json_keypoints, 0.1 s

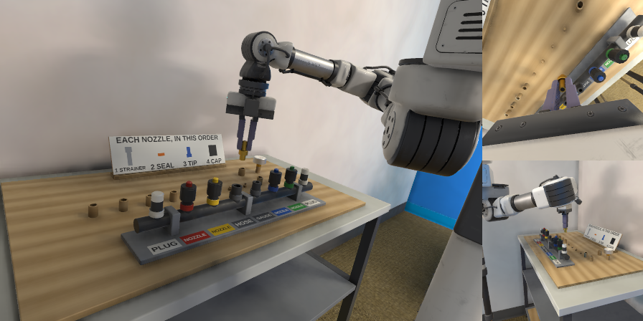R 595 64 160, 1 -1 -100, -58 -82 0, 13. Base. Camera 76 496 312, 74 -61 -28, -60 -79 14
{"arm": {"points": [594.2, 64.5, 279.6, 604.7, 76.8, 159.6, 585.9, 50.2, 159.7]}, "base": [0.0, 0.0, 0.000]}

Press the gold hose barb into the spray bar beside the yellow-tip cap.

{"arm": {"points": [550.0, 104.8, 286.6, 555.0, 113.0, 166.6, 545.4, 95.4, 166.7]}, "base": [-0.1, -0.1, 0.000]}
